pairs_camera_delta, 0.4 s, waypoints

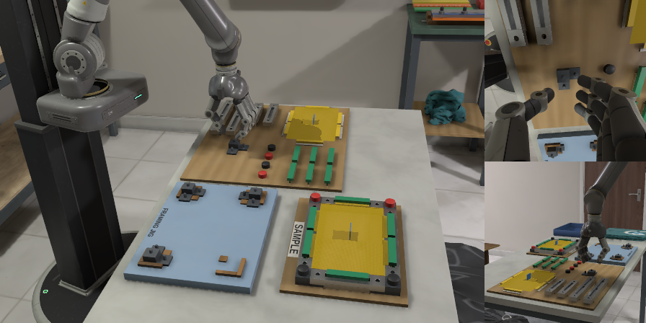R -30 -97 1554, 8 87 49, 94 10 -32, 40, tips 0 -33 176, 30 30 178, 0 31 178, -30 30 178. Camera 782, -5 -86 -50

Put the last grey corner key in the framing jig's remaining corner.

position x=-1 y=+7 z=+17 rotation rx=+0.3 ry=+0.2 rz=+0.2 grip=+1 thumb thumb_x=+0 thumb_y=+0 thumb_z=+0 index index_x=+0 index_y=+0 index_z=+0 middle middle_x=+0 middle_y=+0 middle_z=+0 ring ring_x=+0 ring_y=+0 ring_z=+0
